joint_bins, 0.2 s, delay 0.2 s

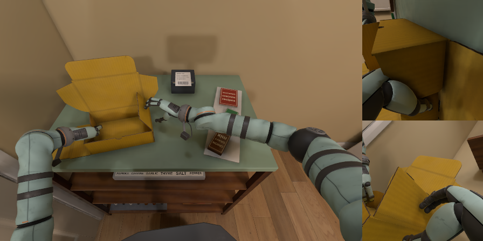R joints 56 38 -65 88 35 6 35, 542 39 92, 27 71 -65, 45 50 74, 52, tips 13 9 104, 17 73 105, 4 74 105. L joints 18 16 14 101 75 -83 -79, 543 278 25, 74 11 -66, -15 99 0, 0, tips 10 -34 105, 18 -46 106, 3 -45 105. Torso joints 272. Base. Camera 121 -12 536, 64 -9 -76, -12 -99 1

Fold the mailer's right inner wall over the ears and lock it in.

158 119 90 102 107 168 145 168 128 128 128 128 128 128 128 128 128 128 128 128 128 128 128 128 0 128 128 128 128 128 128 128 128 128 128 128 128 128
